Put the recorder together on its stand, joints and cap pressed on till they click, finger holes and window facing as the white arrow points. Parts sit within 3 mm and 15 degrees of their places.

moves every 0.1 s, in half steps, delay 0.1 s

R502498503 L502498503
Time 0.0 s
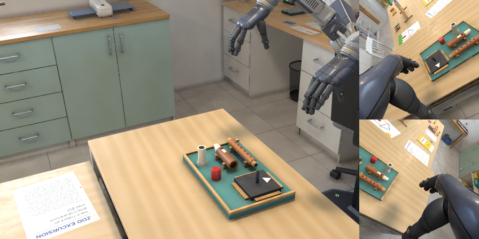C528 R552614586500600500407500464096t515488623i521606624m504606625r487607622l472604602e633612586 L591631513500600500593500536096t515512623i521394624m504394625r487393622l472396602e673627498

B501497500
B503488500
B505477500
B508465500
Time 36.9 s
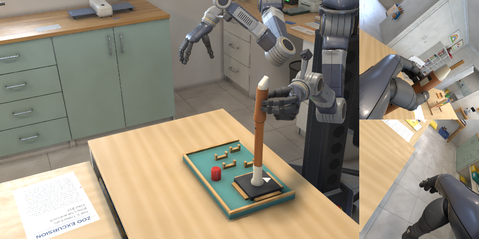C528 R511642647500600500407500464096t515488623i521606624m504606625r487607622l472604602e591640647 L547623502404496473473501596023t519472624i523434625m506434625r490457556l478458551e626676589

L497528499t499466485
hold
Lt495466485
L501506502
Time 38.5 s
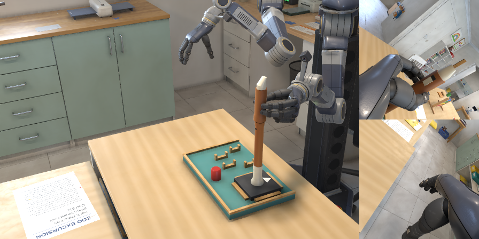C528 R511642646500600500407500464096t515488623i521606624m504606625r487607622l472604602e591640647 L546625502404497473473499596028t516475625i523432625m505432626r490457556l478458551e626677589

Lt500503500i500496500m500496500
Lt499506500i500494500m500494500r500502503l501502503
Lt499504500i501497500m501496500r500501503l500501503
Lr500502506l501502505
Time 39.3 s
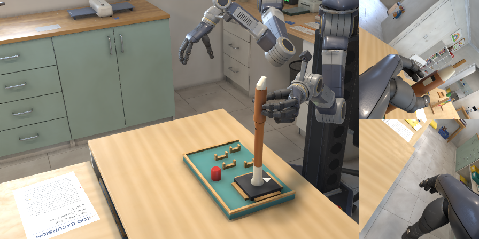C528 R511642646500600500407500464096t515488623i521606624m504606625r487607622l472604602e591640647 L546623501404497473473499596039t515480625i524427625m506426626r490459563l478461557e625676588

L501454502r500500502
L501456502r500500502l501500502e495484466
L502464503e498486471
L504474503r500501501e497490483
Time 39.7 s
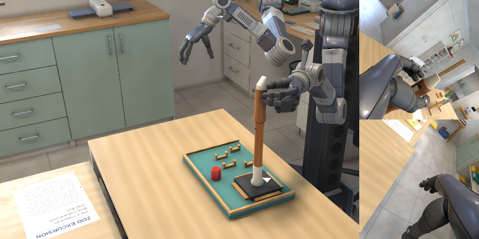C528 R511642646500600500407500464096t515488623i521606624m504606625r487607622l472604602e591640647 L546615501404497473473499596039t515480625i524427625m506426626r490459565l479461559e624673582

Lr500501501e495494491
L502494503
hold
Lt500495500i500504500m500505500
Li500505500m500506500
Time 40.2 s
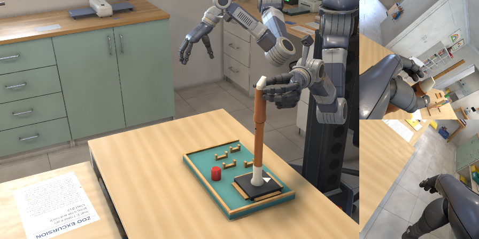C528 R511642646500600500407500464096t515488623i521606624m504606625r487607622l472604602e591640647 L547613501404497473473499596038t515480625i524427625m506426626r490460566l479461560e624673581

Lt500495500i500505500m500506500
Lt500495500i500505500m500506500
Lt500495500i500505500m500506500
Lt500501500i500505500m500501499
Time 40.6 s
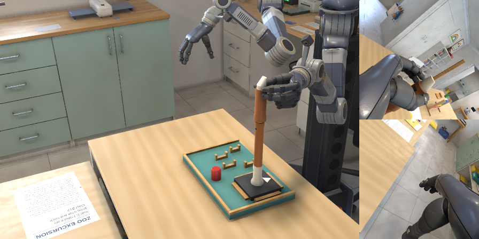C528 R511642646500600500407500464096t515488623i521606624m504606625r487607622l472604602e591640647 L547613501404497473473499596027t515475625i524434625m506433626r490460566l479461560e624673581

Li500505500
Lt500500499
Lt501482496i499505498m500509498r500500499l500500499
Lt503468490i498511496m499515495r500500497l500500497
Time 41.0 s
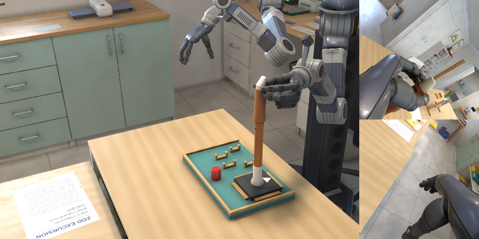C528 R511642646500600500407500464096t515488623i521606624m504606625r487607622l472604602e591640647 L547613501404497473473499596026t515477625i524438626m506434625r490460566l479461560e624673581

Lt504460484i497516493m499519492
L499502503t504462484i497517493r500500497l501500497
L499508503i498518493m499520491r500500497l501499498
L499514503r500500497l501499498
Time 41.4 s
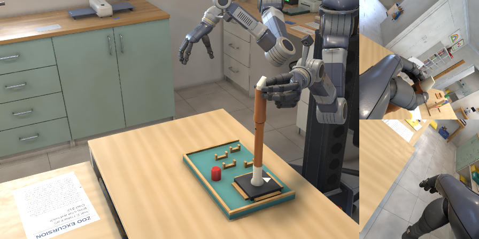C528 R511642647500600500407500464096t515488623i521606624m504606625r487607622l472604602e591640647 L546613501404497473473500596022t515473624i523437625m506434626r490460562l479461556e624673581

L499520503r500500497l500500498
L498526501
L497530499t502464484r500499497l500500498
L495534498
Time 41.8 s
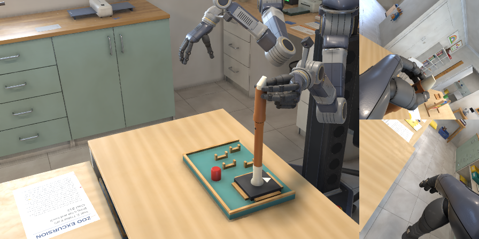C528 R511642647500600500407500464096t515488623i521606624m504606625r487607622l472604602e591640647 L547615502404496473473501596022t518472624i525437625m506435626r490460559l479460554e624674583

L496530500
L496530497t501464484m499519491r499499499l500499498
L496528497
L496522497
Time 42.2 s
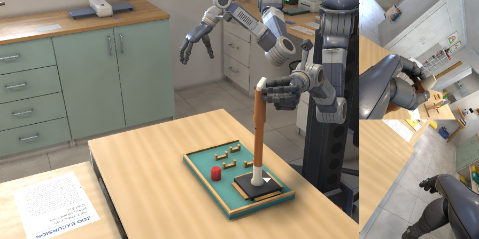C528 R511642647500600500407500464096t515488623i521606624m504606625r487607622l472604602e591640647 L547615502404495473473502596022t519472624i526437626m506434626r490459557l479459552e624674584

L498514497i495518493r500499499l500499500
L498506497
L500500500t500472490i496514495m500515494
L501500502t501490498i500505499m500505499
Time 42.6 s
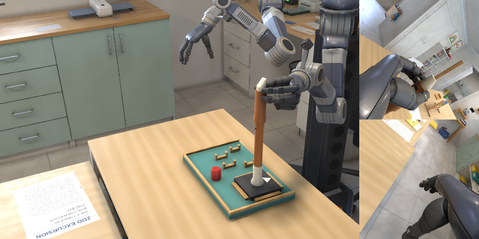C528 R511643647500600500407500464096t515488623i521606624m504606625r487607622l472604602e591640647 L546615502404496473473501596022t518472624i525436625m505434626r490458556l478458551e624674583

Lt501501500i501499500m500499500r500501501l500501500
Lt501502500i501498500m500498500
Lt501502500i500497500m500497500
Lt500503500i500496500m500496500
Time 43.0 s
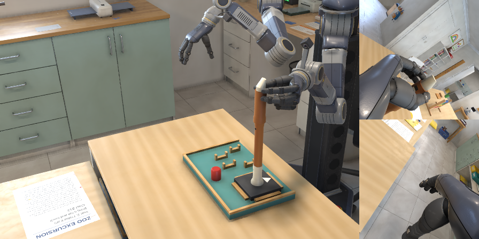C528 R511642646500600500407500464096t515488623i521606624m504606625r487607622l472604602e591640647 L547615502404497473473500596027t519475625i526434626m505432626r490459557l478459551e624674582

Lt498507499i500491499m500493499r500500502l501500501
Lt497505499i499493499m501496499r500499504l501502505
Lt497502500i498496500r500501505l500501504
Lr500501503l500501503
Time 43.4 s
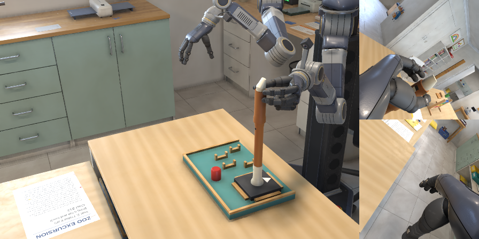C528 R511642646500600500407500464096t515488623i521606624m504606625r487607622l472604602e591640647 L546615502404497473473499596040t517481624i525426625m506426625r490459560l479460554e624674583

Li499501500m500501500r500500502l500500502
Lr500500502
Lr500500502l501500502
Lr500500502
Lr500500502l500500502
L503498505l500500502
L516498507
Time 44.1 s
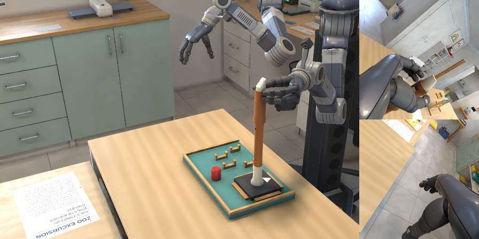C528 R511642646500600500407500464096t515488623i521606624m504606625r487607622l472604602e591640647 L546615502404497473473499596038t515480625i524427625m506427625r490460565l478461559e624674583

L530500513501500497500
L537508521502500495500
L535518531503498489500t500503500i500497500m500497500
L525532541505498481500
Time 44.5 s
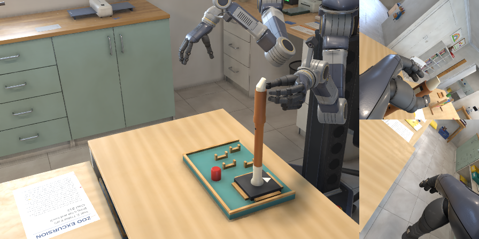C528 R511642646500600500407500464096t515488623i521606624m504606625r487607622l472604602e591640647 L553617505404500473473499596038t515480625i524427625m506427625r490460566l479461560e627676587

L513544548509496475500
L497554548508496470500
L484558545509496467500
L473558538511496466500e496498500
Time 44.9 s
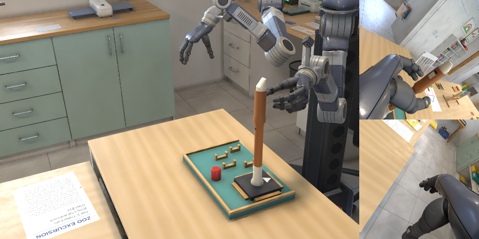C528 R511642647500600500407500464096t515488623i521606624m504606625r487607622l472604602e591640647 L554628514407521471470499595044t515483625i524424625m506424625r490460566l479461560e627678593

L463558532511496466500
L455558523510496465500
L448558518510498465500
L440558511511498466500
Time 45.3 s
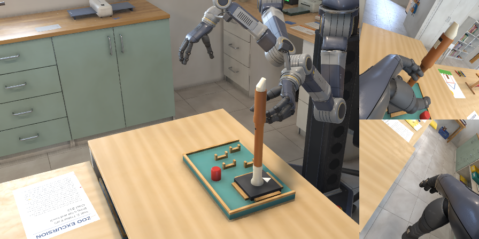C528 R511642646500600500407500464096t515488623i521606624m504606625r487607622l472604602e591640647 L546642520417547471467500594044t515483625i524424625m506424625r490460566l479461560e623676589

L437560506511498466500
L433560499511498466500
L432562492511498466500
L432562485514498467500e444458453
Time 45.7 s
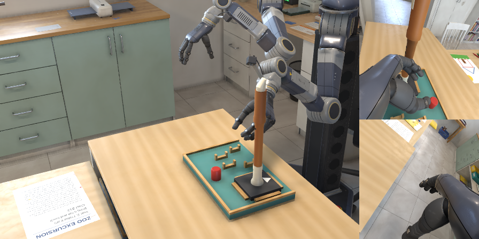C528 R511642646500600500407500464096t515488623i521606624m504606625r487607622l472604602e591640647 L532657520432569474465501594044t515483625i524424625m506424625r490460566l479461560e613671581

L436560481514498467500e443452456
L444554478511500471500
L454546482510500476500
L475526491
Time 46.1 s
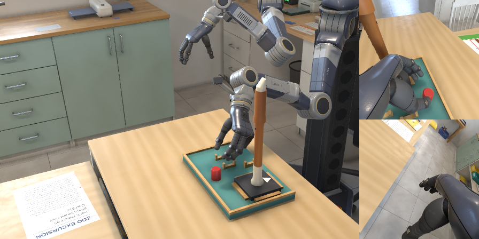C528 R511642646500600500407500464096t515488623i521606624m504606625r487607622l472604602e591640647 L519671516450585481464500593044t515483625i524424625m506424625r490460566l479461560e601661574

L493506499501500497500
hold
hold
L501514502t500498500
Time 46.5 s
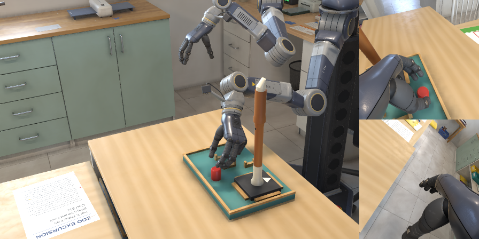C528 R511642646500600500407500464096t515488623i521606624m504606625r487607622l472604602e591640647 L517673515453587482464500593044t515483625i524424625m506424625r490460566l479461560e600660574

L501530502t500494499i500502500m500502499l500500499
L501536502t500497500i500503500m500503500l501500500
L501534502t500495499
L502528503t500501500
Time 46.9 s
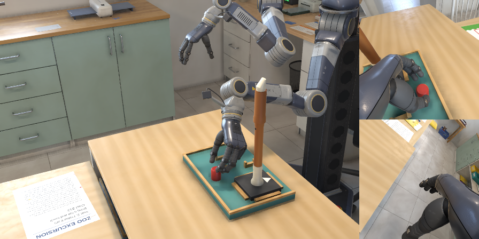C528 R511642646500600500407500464096t515488623i521606624m504606625r487607622l472604602e591640647 L517680515453587482464500593038t515479624i524426625m506426625r490460566l479461559e602662575

L502520503
hold
hold
L501498502
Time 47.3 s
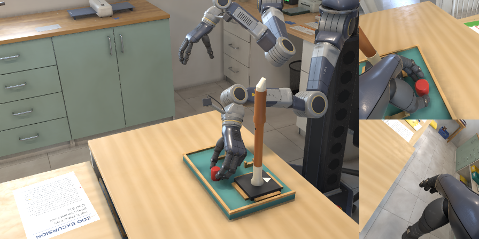C528 R511642646500600500407500464096t515488623i521606624m504606625r487607622l472604602e591640647 L517684515453586482464500593038t515479624i524427625m506427625r490460566l479461560e602663576

Lt500496500i500504500m500505500
hold
Li500504500m500505500
Lt500497500i500504500m500505500
Lt500497500i500504500m500505500
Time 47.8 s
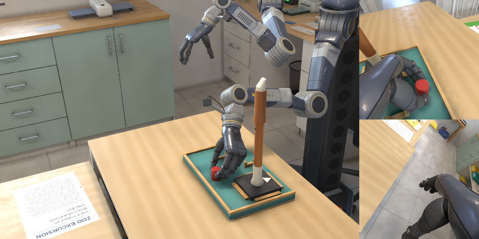C528 R511642646500600500407500464096t515488623i521606624m504606625r487607622l472604602e591640647 L517684515453586482464500593029t515476624i524431625m506432625r490460566l479461560e602663576

Lt499500500i500504500m500502500
Lt499501500i500504500m500500499
Lt500499500i500499500m500501499
Lt501491499i499501500m500505499r500500499l500500499
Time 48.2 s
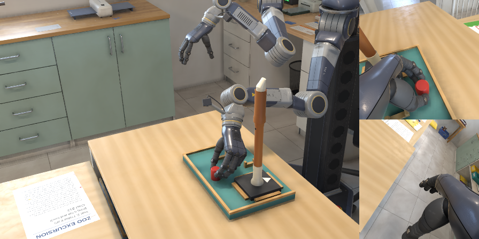C528 R511642646500600500407500464096t515488623i521606624m504606625r487607622l472604602e591640647 L517684515453586482464500593027t515477624i524435625m506434625r490460566l479461560e602663576

Lt501484497i499504499m500507498r500500497l500500497
Lt501482495i499508498m500509497
Lr500500497l501500497
L501486502i499510497m499511496r500500497l501500498
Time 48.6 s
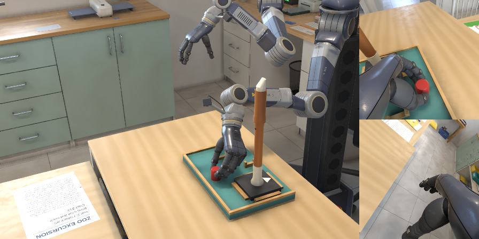C528 R511642646500600500407500464096t515488623i521606624m504606625r487607622l472604602e591640647 L517684515453586482464500593024t515473624i524434625m507435625r490460563l479461557e602663576

L501466502499500498500l500500498
L501442502495502498500t501484496r500500497l500500498
L504422503492502498500e489480481
L507406501488500495500t501482496i498508498m500509497r500499497l500499498e486474476
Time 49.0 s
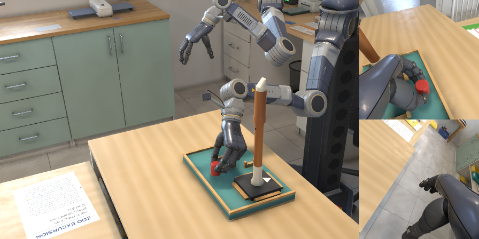C528 R511642646500600500407500464096t515488623i521606624m504606625r487607622l472604602e591640647 L517675514454586480465503594023t515474624i524436625m506436625r490460560l479461554e601660574

L510396501485502494500e484470475
L513392502486502496500e484466475
L514390501489502497500r499499499l500499499
L515390503491504496500
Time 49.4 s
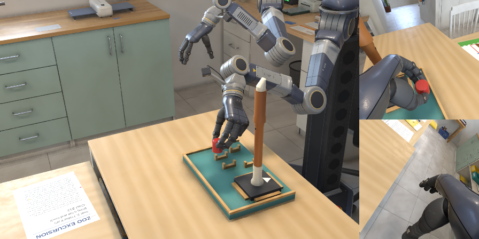C528 R511642646500600500407500464096t515488623i521606624m504606625r487607622l472604602e591640647 L519653514456586472466513593023t515474625i523435625m506436626r490459557l479460552e597653568

L517390502493504495500
L519390501494504497500m500510496r500499499l500499499
L523392501e483444470
L529392498499504498500e487438468
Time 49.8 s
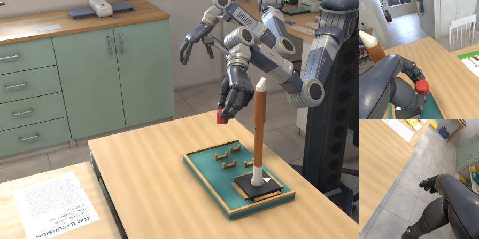C528 R511642646500600500407500464096t515488623i521606624m504606625r487607622l472604602e591640647 L523629514458585469469518593023t515474625i523435625m506436626r490458556l478458551e593643563

L531392494502506499500e489434472
L536396491504506500500e490430474
L543402487509506500500e497432474
L554412477513508499500e505430472
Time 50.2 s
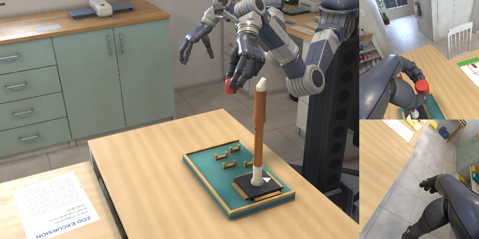C528 R511642646500600500407500464096t515488623i521606624m504606625r487607622l472604602e591640647 L530606512457586473473516595023t515474625i523435625m506436626r490458556l478458551e591628556

L561428466516508500500
L562454463516508500500
L554480465516508500500
L538500474512506500500
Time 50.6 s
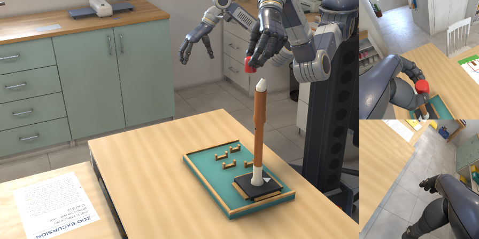C528 R511642646500600500407500464096t515488623i521606624m504606625r487607622l472604602e591640647 L543594505456589487479504598023t515474625i523435625m506436626r490458556l478458551e595617551

L519514489
L508514498
L502506503500500500500
L502500503
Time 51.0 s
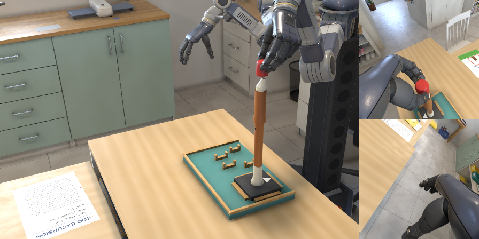C528 R511642646500600500407500464096t515488623i521606624m504606625r487607622l472604602e591640647 L546596502456589491481501598023t515474625i523435625m506436626r490458556l478458551e597619551

hold
hold
L502506503498500501500t502474491i499512496m499514494
L503514505t503467487i498515495m499517492
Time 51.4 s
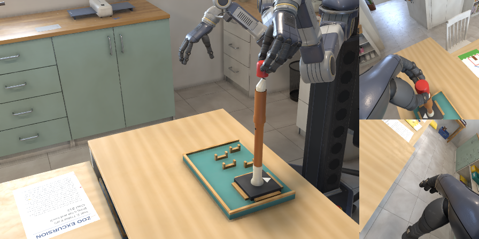C528 R511642646500600500407500464096t515488623i521606624m504606625r487607622l472604602e591640647 L547597502455589491481501598023t515474625i524435625m506436625r490458556l478458551e597620551

L502516503497500502500i498516495m499518492r500499500
L501516502t503466486i498517494m500519491
L498516501
L498516501
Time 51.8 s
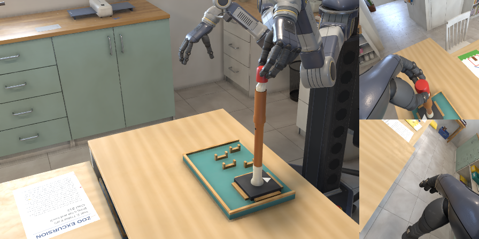C528 R511642646500600500407500464096t515488623i521606624m504606625r487607622l472604602e591640647 L546601502455589490481502598022t515473624i525436625m507436625r490457556l478458551e598624551

L497514502
L498514501
L499516503
L502516503
